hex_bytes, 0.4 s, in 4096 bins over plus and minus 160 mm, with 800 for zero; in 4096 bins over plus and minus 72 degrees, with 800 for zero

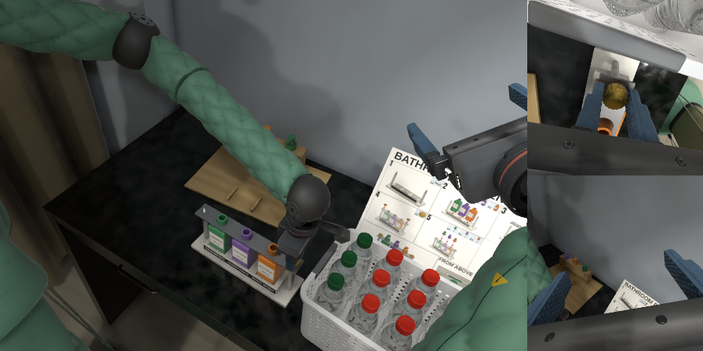R 253 267 381, -3 21 98, 89 -43 12, 110. L 107 756 493, 0 100 0, -52 0 -85, 27. Base. Camera 896, 3 71 71, 100 -5 0

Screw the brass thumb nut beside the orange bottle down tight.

8008008008008008000007FF7FF8007F680A7C7A8A800800800
